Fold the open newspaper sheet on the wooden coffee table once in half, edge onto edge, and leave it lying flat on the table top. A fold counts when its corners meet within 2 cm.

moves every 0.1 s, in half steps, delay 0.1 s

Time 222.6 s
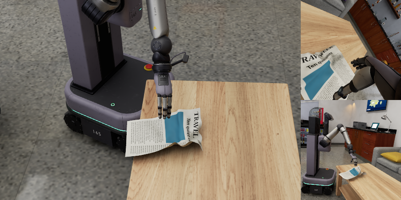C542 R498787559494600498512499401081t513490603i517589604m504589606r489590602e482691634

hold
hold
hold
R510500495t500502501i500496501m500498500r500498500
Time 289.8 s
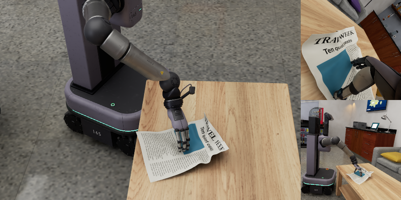C542 R509814548495600497531499405081t513492603i518589604m504591605r490590602e445723579

R500422502e465470508
R500444502t500499500e478478507
R500474502t500499500
hold
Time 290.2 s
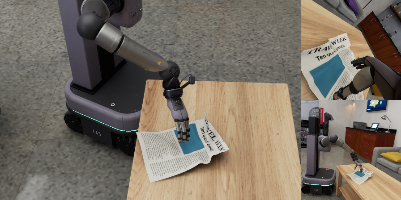C542 R509805548495600497531499405081t513489603i518589604m504590605r490590602e441720580

hold
hold
R500490502498494500500
R500482502498484500500
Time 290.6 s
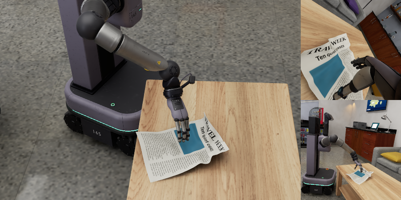C542 R509805548495600497532498405081t513489603i518589604m504590605r490590602e441720580

R496470502500472500500
R494462502500464500500
R490456503500458500500
R486456505500456500500
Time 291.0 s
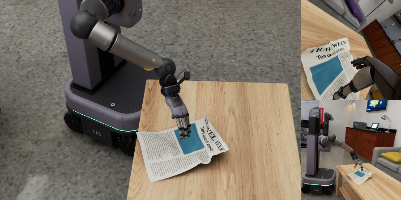C542 R508799548496600496548498412081t513489603i518589604m504590605r490590602e433719581

R480456505500454502500
R478460507500454502500e425518508
R476464507500456500500
R475470509500458500500
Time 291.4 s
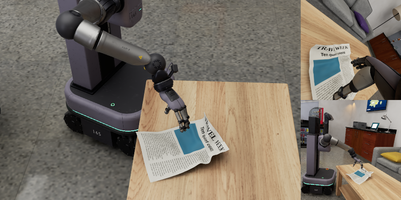C542 R505793549496600495569499427081t513489603i518589604m504590605r490590602e421721582

R478476507500466500500
R484482507500476500500
R490490505500486500500
hold
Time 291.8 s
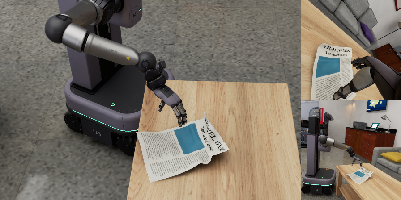C542 R502789550498600494580498439081t513489603i518589604m504590605r490590602e414724583

hold
hold
hold
R506498500500506502500t500504501i500493501m500495500r500496500
R514498503502512502500t500512501i500483501m500488500r500488500
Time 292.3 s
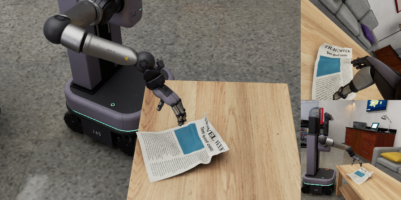C542 R502789550497600494580499440081t513490604i518587604m504589605r490589602e414724583

R526500506504520502500m500488500r500488500
R534500508508528500500t500512500i500487500m500488500r500489500
R539502510510534501500t500511500i500487500m500488500r500488500
R543502511510538501500t500512500i500487500m500488500r500488500
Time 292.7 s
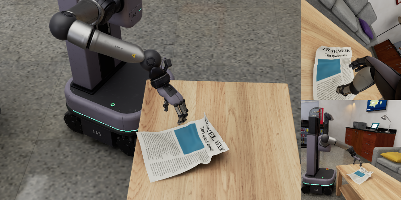C542 R506790551496600498571502429053t513505605i518568605m504573605r490574602e422719582

R543506513510540501500t500512500i500488500m500488500r500488500
R543506511510542503500t500511500i500495500m500488500r500488500
R541508510510542503500t500510500i500496500m500489500r500489500
R541510510512544503500t500508500i500497500m500495500r500495500
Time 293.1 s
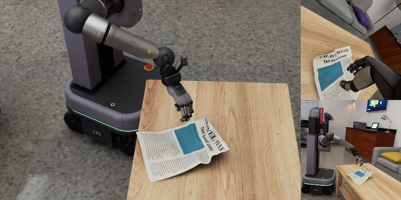C542 R513791553495600505552507415027t513519605i518558605m504558605r490559602e435714583

R539512510512544501500t500504500m500496500r500497500e572496502
R537514510512546501500t500500499i500500501m500499500e568500504
R534516508512546501500t500503499i500498500m500498500e566504504
R532516508512546503500t500501500i500499500r500499500e564506506
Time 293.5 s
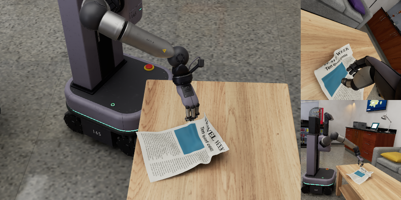C542 R519793554496599514529514405020t513523604i518556606m504555605r490556602e447713584

R528518508510546503500t500503500i500497499
R526522508510546503500t500503499m500499499
R524524507510546501500t500500501i500501500m500501500
R520524505512546501500
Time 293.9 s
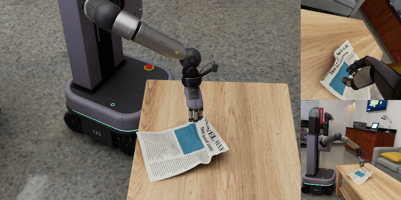C542 R524797556500598520503520402016t513526604i518553605m504554605r490555602e457715585

R518526505512546501500t500498501
R516526505512544503500
R512530503512544503500
R510530503512546503500
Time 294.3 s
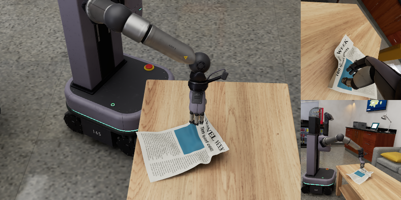C542 R527801556505596527478527406019t513524605i518555605m504555605r490555602e464718586

R506532502512546501500e528536500
R504532502510544501500
R502530502508536500500
R502526502508530502500
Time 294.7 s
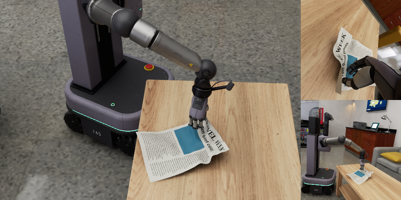C542 R528807557511595531456532416019t513524605i518555605m504555605r490555602e469724586

R500534502
R500542500
R500548500
R498544500
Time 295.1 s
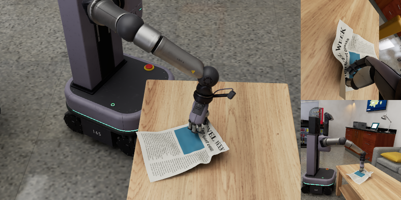C542 R528813557512594532449534421019t513524605i518555605m504555605r490555602e472728586

R500530500
hold
R500504502
hold
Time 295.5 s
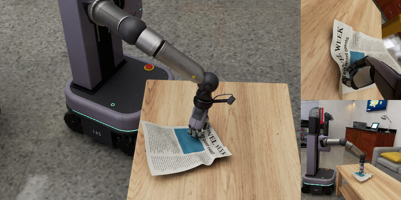C542 R528817556513594532449534421018t513524605i517554605m504555605r490555602e473730587

hold
hold
hold
R504504508490500505500t500496500i500507501m500504500r500505500
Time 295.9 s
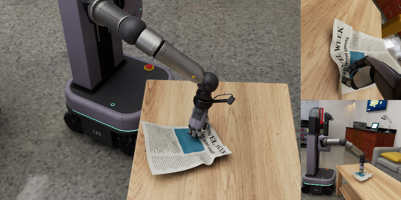C542 R528817556513594532449534421018t513524605i517554605m504555605r490555602e473730587

R507506514479502511500t500487500i500517501m500513500r500515499
R511508519471500518500t500479499i501529499m500520500r500526498
R509510519467500522500t500475499i501540496m500528499r500530498e550504535
R507514516467500522500t500477498i501544491m499535496r500535494
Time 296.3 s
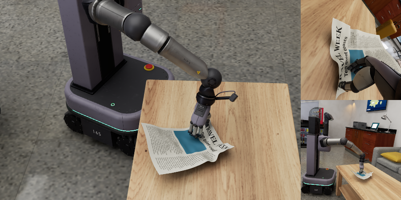C542 R529817558505598518447518417056t513505605i517571605m504575605r490578601e479729591

R505518514469500522500i501537488m499530495r500527493
R505516512477500515500i501513494m499515498r500506500
R503508510i500491505r500492504
R504500508i500487507m500497502r500489505
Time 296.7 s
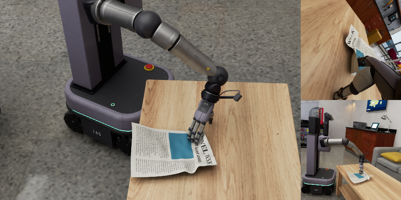C542 R530819560496600504446501416081t513490603i518600599m503600602r490597599e485731596

R504500508t500499500i499490505m500494503r500493503
R506500508500500502500m501491503
R505500510i500495502m501490503
R505502510m501490502
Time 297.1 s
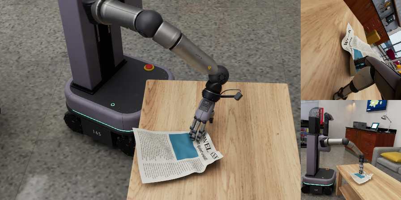C542 R530819561495600503445500416081t512489603i518590604m503596604r490591602e486731597

R505502510i500497501m501490502
R505502510
R505504510m501492501
R505504510m501492501
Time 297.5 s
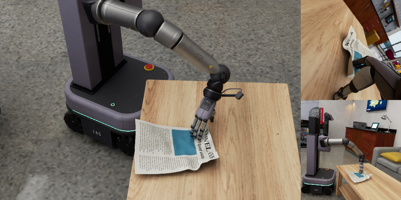C542 R531819562494600502445499416081t512489603i518587605m503591605r490590602e487731597

R505504510
R505504510i499501500
R505504510m500494502
R505504510i500501500
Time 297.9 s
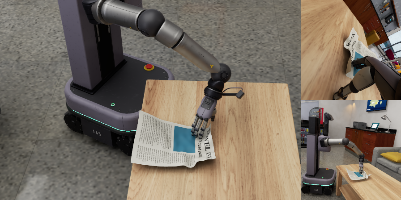C542 R532819563494600502445499416081t512489603i517588605m503589605r490590602e488731598

R505504510
R505504510
R503504510i500501500
R503504510
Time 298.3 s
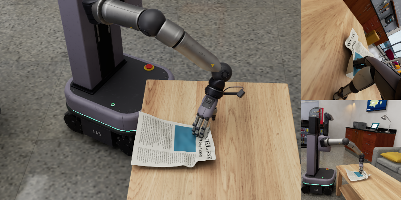C542 R533819564494600502445499416081t512489603i518589604m503590605r490590602e488731599

hold
hold
Rm501494501
R500496504
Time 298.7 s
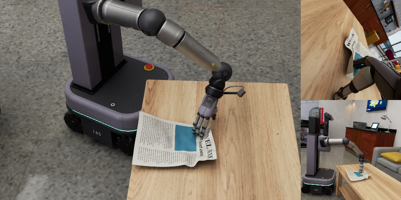C542 R533819564494600502446499416081t512489603i518588605m503589605r490590602e488731599

R500484504
R500464504
R500444502m500501500
R500430502m499504499e478458493
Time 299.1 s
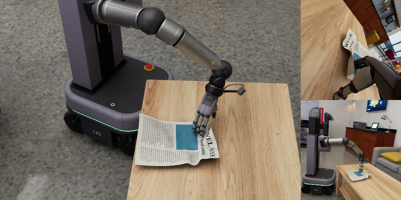C542 R533814565495600503446500416081t512489603i518588605m504584606r490590602e487728599

R500424500m499505499
R500418500
R500418502
R500438502m500501500
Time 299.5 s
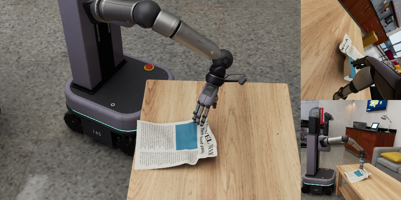C542 R533802565495600503446500416081t512489603i518588605m503589605r490590602e484720598

R500464502
hold
hold
hold
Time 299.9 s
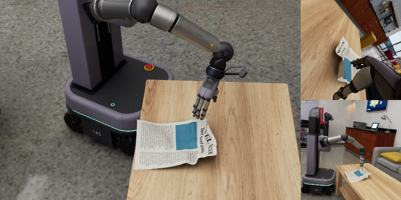C542 R533798565495600503446500416081t512489603i518588605m503590605r490590602e483718598

hold
R500496502500492498500
R498492502500484498500
R496488500500472500500
R496484500498464500500
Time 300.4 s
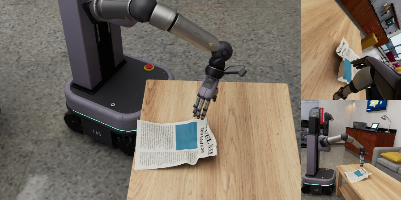C542 R533797565495600503452501412081t512489603i518588605m503590605r490590602e481716598

R494482500498458500500e465472488
R490482499498454500500
R488484497500452500500
R486486497500452500500
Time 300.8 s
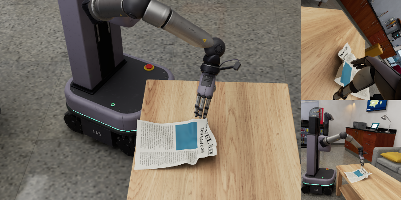C542 R532794564495600501475500403081t512489603i518588605m503590605r490590602e475711596

R482486495500452500500
R480488495500452500500
R476488495498454500500
R474490494498454500500e439486480
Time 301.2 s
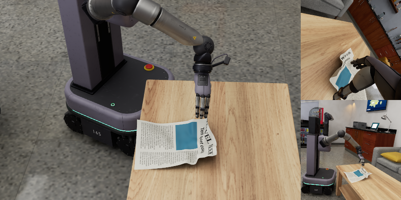C542 R528793563495600500502500400081t512489603i518588605m503590605r490590602e467707594

R472492492498452500500
R468492492500452500500
R467494490500452500500
R463494490500452500500
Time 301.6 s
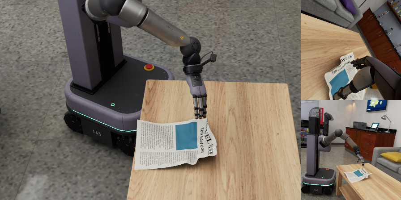C542 R524791561495600498529499404081t512489603i518588605m503590605r490590602e456705591

R461496490500452500500
R459498488500452500500
R457500487500454500500
R453500485498454500500
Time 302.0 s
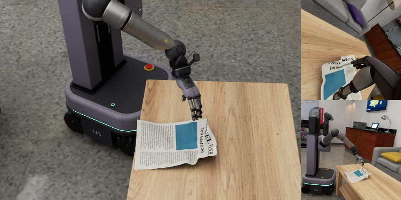C542 R517791559496600496553499415081t512489603i518588605m503590605r490590602e444705588

R449502485498452500500e413520487
R447502485498452500500
R445504483500452500500
R443506483500452500500
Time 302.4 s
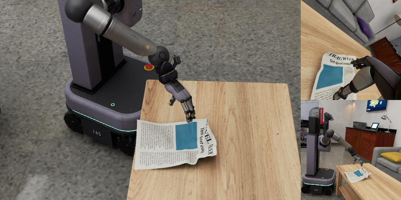C542 R508792556497600495574498433081t512489603i518588605m503590605r490590602e430708586

R445506483500456500500
R447506485500460500500e467486516
R457504485498468500500e479486515
R467502488498476500500e485490511
